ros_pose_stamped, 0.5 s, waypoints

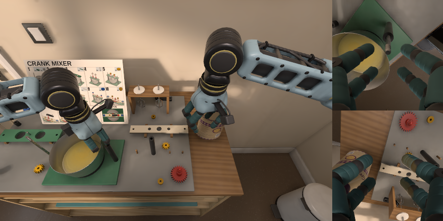R 399 -104 1125, 0 0 -100, -28 96 0, 37, tips 18 -27 131, 19 26 131, -19 26 131, -19 -26 131. L 374 219 1060, 2 1 -100, -71 -70 -2, 33, tips 19 25 131, 19 -25 132, -19 -22 131, -19 22 131. Base. Head 0 50. Camera 131 1 1499, 64 0 -77, 0 -100 0
right_pose: {position: {x: 0.3990, y: -0.1043, z: 1.1254}, orientation: {x: 0.142, y: -0.990, z: 0.002, w: 0.000}}
right_gripper: {position: 0.0367}
right_thumb: {thumb_x: 0.0183, thumb_y: -0.0268, thumb_z: 0.1311}
right_index: {index_x: 0.0186, index_y: 0.0261, index_z: 0.1310}
right_middle: {middle_x: -0.0186, middle_y: 0.0260, middle_z: 0.1309}
right_ring: {ring_x: -0.0186, ring_y: -0.0258, ring_z: 0.1311}
left_pose: {position: {x: 0.3741, y: 0.2191, z: 1.0602}, orientation: {x: -0.922, y: 0.386, z: -0.008, w: 0.009}}
left_gripper: {position: 0.0335}
left_thumb: {thumb_x: 0.0186, thumb_y: 0.0245, thumb_z: 0.1311}
left_index: {index_x: 0.0186, index_y: -0.0251, index_z: 0.1316}
left_middle: {middle_x: -0.0186, middle_y: -0.0218, middle_z: 0.1309}
left_ring: {ring_x: -0.0186, ring_y: 0.0221, ring_z: 0.1306}
base: {forward: 0.0000, left: 0.0000, turn_left: 0.000}
head: {pan: 0.002, tilt: 0.873}

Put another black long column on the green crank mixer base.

right_pose: {position: {x: 0.4090, y: -0.0648, z: 1.0993}, orientation: {x: 0.107, y: -0.994, z: 0.001, w: 0.000}}
right_gripper: {position: 0.0398}
right_thumb: {thumb_x: 0.0183, thumb_y: -0.0277, thumb_z: 0.1314}
right_index: {index_x: 0.0186, index_y: 0.0283, index_z: 0.1314}
right_middle: {middle_x: -0.0186, middle_y: 0.0282, middle_z: 0.1313}
right_ring: {ring_x: -0.0186, ring_y: -0.0280, ring_z: 0.1315}
left_pose: {position: {x: 0.3833, y: 0.2421, z: 1.0923}, orientation: {x: -0.845, y: 0.535, z: -0.005, w: 0.004}}
left_gripper: {position: 0.0326}
left_thumb: {thumb_x: 0.0186, thumb_y: 0.0249, thumb_z: 0.1311}
left_index: {index_x: 0.0186, index_y: -0.0247, index_z: 0.1315}
left_middle: {middle_x: -0.0186, middle_y: -0.0241, middle_z: 0.1310}
left_ring: {ring_x: -0.0186, ring_y: 0.0244, ring_z: 0.1308}
base: {forward: 0.0000, left: 0.0001, turn_left: 0.000}
